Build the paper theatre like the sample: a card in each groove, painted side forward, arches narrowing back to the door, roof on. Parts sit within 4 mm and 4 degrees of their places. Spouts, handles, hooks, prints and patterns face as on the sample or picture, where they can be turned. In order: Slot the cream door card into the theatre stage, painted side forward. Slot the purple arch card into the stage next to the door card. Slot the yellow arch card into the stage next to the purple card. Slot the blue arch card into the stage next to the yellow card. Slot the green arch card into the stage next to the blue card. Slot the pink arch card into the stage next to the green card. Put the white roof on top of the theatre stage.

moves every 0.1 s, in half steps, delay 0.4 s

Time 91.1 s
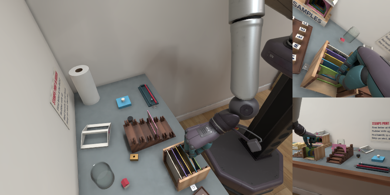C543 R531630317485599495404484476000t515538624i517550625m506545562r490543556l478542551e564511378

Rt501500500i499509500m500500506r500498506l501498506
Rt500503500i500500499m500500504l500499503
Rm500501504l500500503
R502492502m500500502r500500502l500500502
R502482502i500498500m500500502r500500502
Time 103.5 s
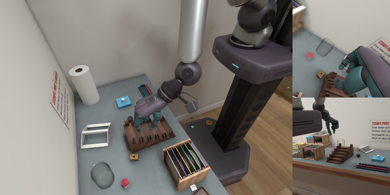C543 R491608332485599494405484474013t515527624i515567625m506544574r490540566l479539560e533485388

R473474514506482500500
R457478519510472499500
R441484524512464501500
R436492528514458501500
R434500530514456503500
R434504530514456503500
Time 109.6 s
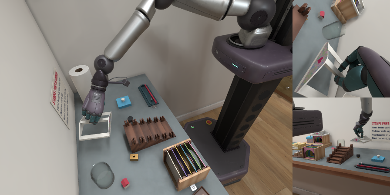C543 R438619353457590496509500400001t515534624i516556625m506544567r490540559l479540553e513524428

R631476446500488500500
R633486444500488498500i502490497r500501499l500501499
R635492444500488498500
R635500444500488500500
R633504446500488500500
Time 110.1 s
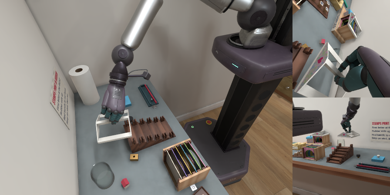C543 R463608342458590493517500401002t515534624i516556625m506545563r490542557l478541552e519506428

R633510446500488500500
R631516446500488498500
R629522446500488500500
R623528449500488500500
R608534457500490500500e490514430
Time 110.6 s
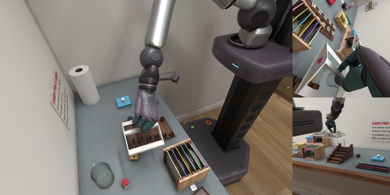C543 R491606330459590489526500403001t515534624i517556626m506545563r490543556l478542551e523497421

R590536465500492500500e486524441
R563538478500494500500e483530455
R541534486e484528467
Re489520483
R510510497
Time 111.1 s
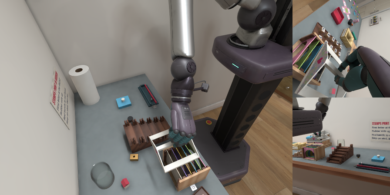C543 R517611318460590486534500406001t515534624i517556626m506545563r490543556l478542551e523494406

hold
hold
hold
hold
hold
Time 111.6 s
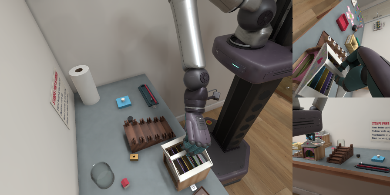C543 R525617314460591485536500407001t515534624i517556626m506545563r490543556l478542551e520499400

R500498504
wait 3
R502504502494502498500
R502510502488506497500
R502512502488506497500
R502508502t502511497
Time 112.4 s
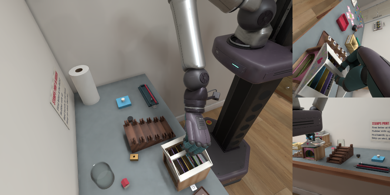C543 R525618315460591485536500407001t515534624i517556626m506545563r490543556l478542551e520500400

R502506502
R502506502
R502508502
R500510502
R500510502
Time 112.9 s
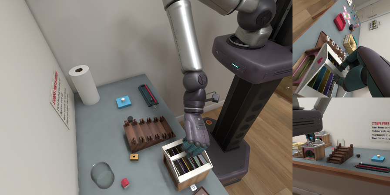C543 R525620314461590481534494406001t515534624i517556626m506545563r490543556l478542551e516506404

R500510502
hold
hold
hold
R502498502t501505498i500494498
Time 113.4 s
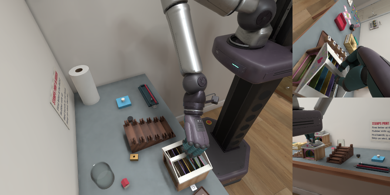C543 R525622314461590481534494406001t515534624i517556626m506545563r490543556l478542551e515508404

R502496502t501500500i500499500
R502494502t500498500i500502500
R500492502t500496500i500504500
R500486502t500490500i499512499m500500502r500499502l500499501
R502480502t500479500i499524499m500497504r500497503l501497503
R504468504t500477500i499526500m500499505r500498506l500499504
R508456506t500484500i500517500m500500506r500499504l500500505
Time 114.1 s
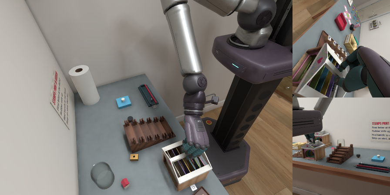C543 R526622314461590481534494406004t515532624i516558626m506545563r490543556l478542551e515508404

R515436509t500493500i500507500m500500506r500500503l501499504
R523422513m500500506r500500502l501499504
R533414518r500500502l501499503
R541412522r500500502
R545422523r500500502
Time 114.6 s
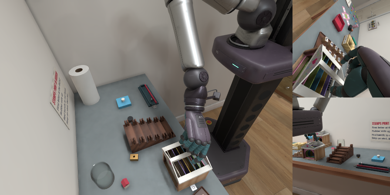C543 R526616315461590481534494406042t515508624i515586625m506544569r490540562l478540556e518503405

R545432523r500500502
R535448518
R523464513
R512480507
hold
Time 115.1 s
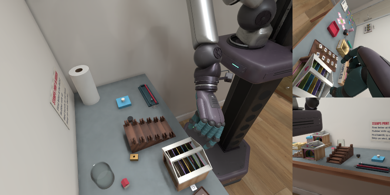C543 R533599318461590481534494406043t515507624i515587625m506544574r490540565l479539559e529486409

hold
hold
hold
hold
hold
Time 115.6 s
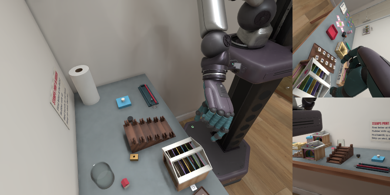C543 R537593320461590481533494406043t515507624i515587625m506544574r490540566l479539560e536479411

hold
hold
hold
hold
hold
